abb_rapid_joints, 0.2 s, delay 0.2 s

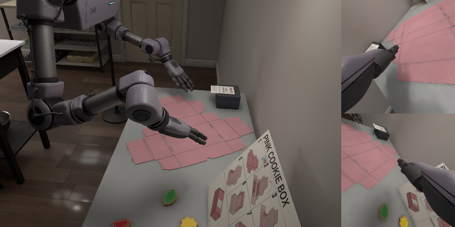R joints 1 21 120 47 -89 -32, 430 -266 974, -3 1 -100, 64 77 -1, 27, tips 55 104 75, 30 140 101, 5 150 106, -20 145 97, -44 120 88. L joints -43 25 124 24 -43 -6, 249 312 853, -1 -3 -100, -95 31 0, 28, tips 55 -104 75, 30 -140 101, 5 -153 102, -20 -144 97, -44 -121 87. Torso joints 647. Base. Camera 610 -847 1506, -25 79 -56, 95 32 2
T_ROB_R: MoveAbsJ [0.8,21.5,119.5,47.0,-89.0,-32.3], vmax, fine, tool0;
T_ROB_R: g_MoveTo 26.5;
T_ROB_R: Set_thumb [55.1,103.6,74.6];
T_ROB_R: Set_index [29.9,140.2,100.9];
T_ROB_R: Set_middle [5.0,150.1,106.2];
T_ROB_R: Set_ring [-20.1,144.8,97.4];
T_ROB_R: Set_little [-43.9,120.4,87.7];
T_ROB_L: MoveAbsJ [-42.7,24.7,124.4,24.1,-42.9,-6.2], vmax, fine, tool0;
T_ROB_L: g_MoveTo 28.1;
T_ROB_L: Set_thumb [55.1,-103.6,74.6];
T_ROB_L: Set_index [29.9,-140.1,101.0];
T_ROB_L: Set_middle [5.0,-153.4,102.1];
T_ROB_L: Set_ring [-20.1,-144.2,97.2];
T_ROB_L: Set_little [-43.9,-120.6,87.4];
Set_torso [646.7];
Set_base [0.0,0.0,0.0];

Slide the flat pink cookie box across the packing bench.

T_ROB_R: MoveAbsJ [4.4,10.4,107.0,45.8,-91.9,-54.5], vmax, fine, tool0;
T_ROB_R: g_MoveTo 26.8;
T_ROB_R: Set_thumb [55.6,103.4,74.7];
T_ROB_R: Set_index [30.0,142.9,97.2];
T_ROB_R: Set_middle [5.0,153.2,102.2];
T_ROB_R: Set_ring [-20.6,144.9,97.2];
T_ROB_R: Set_little [-44.8,121.9,85.4];
T_ROB_L: MoveAbsJ [-42.1,15.8,121.3,29.6,-40.5,-23.4], vmax, fine, tool0;
T_ROB_L: g_MoveTo 28.0;
T_ROB_L: Set_thumb [55.6,-103.4,74.7];
T_ROB_L: Set_index [30.0,-142.8,97.3];
T_ROB_L: Set_middle [5.0,-152.7,102.4];
T_ROB_L: Set_ring [-19.6,-144.3,97.1];
T_ROB_L: Set_little [-44.8,-121.8,85.4];
